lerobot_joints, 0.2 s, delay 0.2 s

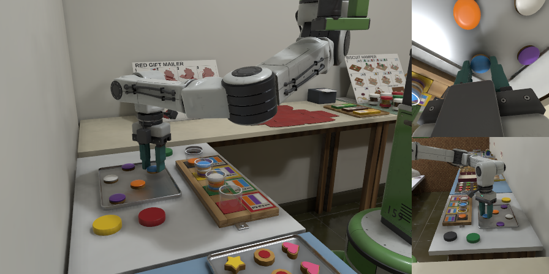R joints -45 76 92 97 -76 -89 -106, 791 -48 32, 0 0 -100, 81 -59 0, 37. Torso joints 337. Base. Camera 811 800 372, -19 -94 -30, -98 20 -1
{"j1.pos": -45.1, "j2.pos": 76.4, "j3.pos": 92.3, "j4.pos": 97.0, "j5.pos": -76.0, "j6.pos": -89.4, "j7.pos": -106.0, "grip.pos": 39, "t1.pos": 336.5, "forward.pos": 0.0, "left.pos": 0.0, "turn_left.pos": 0.0}

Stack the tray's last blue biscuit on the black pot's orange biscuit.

{"j1.pos": -45.7, "j2.pos": 79.5, "j3.pos": 90.1, "j4.pos": 103.0, "j5.pos": -78.6, "j6.pos": -93.0, "j7.pos": -113.4, "grip.pos": 38, "t1.pos": 336.2, "forward.pos": 0.1, "left.pos": -0.1, "turn_left.pos": 0.0}
